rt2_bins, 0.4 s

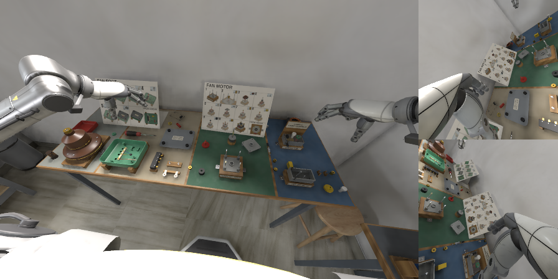R 538 -386 339, 27 -8 -96, 71 69 14, 104, tips 9 -10 133, 26 112 135, 6 113 135, -11 43 73. L 541 384 339, 26 8 -96, -71 69 -14, 104, tips 9 10 133, 25 -112 135, 7 -113 135, -11 -113 131. Base. Head 7 49. Camera 131 10 682, 65 8 -75, 13 -99 0

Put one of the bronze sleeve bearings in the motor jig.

0 132 133 114 130 130 128 32 129 136 128 128 121 128 128 122 128 127 128 127 128 128 128 128 128 128 0 128 128 128 128 128 128 128 128 128 128 128 128 128 128 128 128 128
